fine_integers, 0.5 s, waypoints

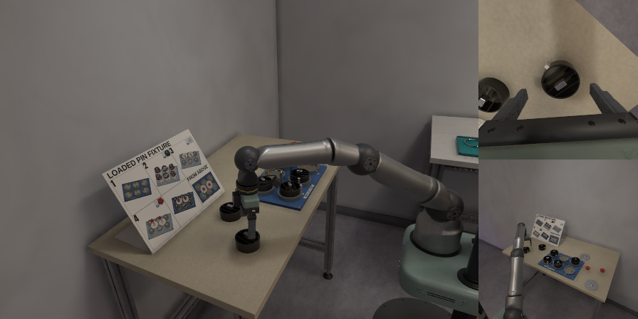R 581 421 82, 6 3 -100, -64 77 -1, 106. Base. Camera 162 1132 699, 47 -77 -43, -87 -48 -8
58069,42075,8178,-10439,28898,171,10626,0,0,0

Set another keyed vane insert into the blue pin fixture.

57963,42644,7717,-10071,28994,303,10626,1,5,0
